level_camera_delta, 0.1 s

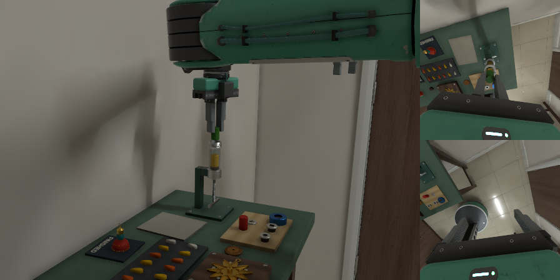R 388 49 1187, 0 100 0, 61 0 79, 110. L 17 185 993, 0 100 0, 74 0 67, 20. Base. Camera 413, 0 22 98, 100 -2 0

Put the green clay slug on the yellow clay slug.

R500500500500500500500 L500511500500500500499 B500500500
